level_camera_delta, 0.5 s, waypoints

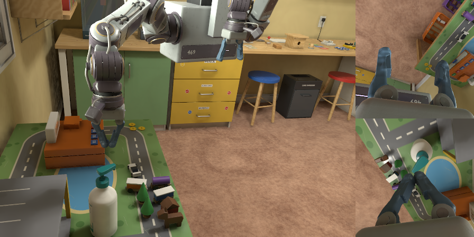R -132 367 584, 2 99 -11, -99 0 -15, 0. L 201 238 978, 0 100 0, -88 0 -47, 72. Base. Camera 650, 4 45 89, 100 -9 0

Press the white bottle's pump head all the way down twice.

R496530489497505500500 L500500500 B500500500
